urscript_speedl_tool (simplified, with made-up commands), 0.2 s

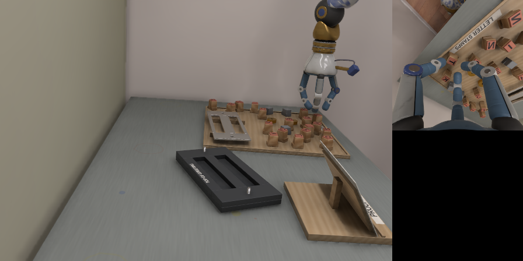R 350 284 1116, 1 100 -1, -95 0 -31, 27, tips 0 -34 147, 14 8 147, -13 8 147. Base. Camera 347, 2 32 95, 100 -6 0

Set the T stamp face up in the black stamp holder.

speedl(in_tool([0.000, 0.000, 0.000, 0.00, 0.00, 0.00]), a=5)
rq_move(211)
set_thumb([0.000, 0.000, 0.000])
set_index([0.000, 0.000, 0.000])
set_middle([0.000, 0.000, 0.000])
set_base([0.000, 0.000, 0.00])
